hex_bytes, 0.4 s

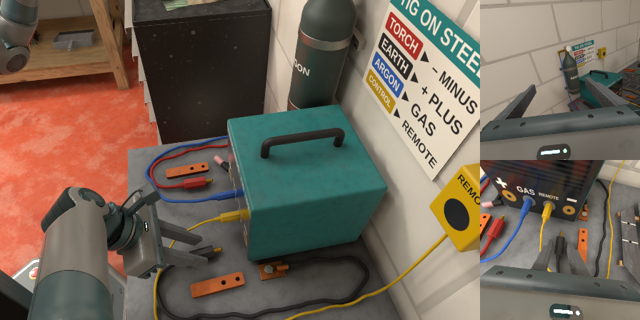R -78 633 290, 58 80 17, 30 0 -96, 37. L -191 265 774, 96 10 -28, -29 11 -95, 128. Camera 670, 1 77 64, 100 -1 0

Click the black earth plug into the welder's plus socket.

7DC7FB882800800800B56800800800800800800000
